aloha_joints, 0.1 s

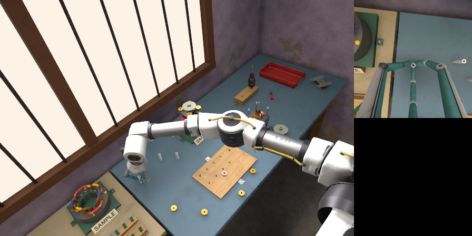R joints 91 -2 -98 39 -98 69 -22, 763 99 41, 32 0 -95, -38 -91 -13, 9, tips 0 -10 200, 9 6 200, -10 6 200. Torso joints 312. Base. Camera 60 319 1004, 60 -42 -68, -68 -72 -15
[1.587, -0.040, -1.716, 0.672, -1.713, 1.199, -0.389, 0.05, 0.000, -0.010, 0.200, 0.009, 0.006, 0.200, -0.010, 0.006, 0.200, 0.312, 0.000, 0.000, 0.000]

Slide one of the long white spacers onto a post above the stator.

[1.607, -0.022, -1.714, 0.715, -1.711, 1.216, -0.368, 0.00, 0.000, -0.005, 0.198, 0.004, 0.002, 0.198, -0.005, 0.001, 0.198, 0.312, 0.000, 0.000, 0.000]
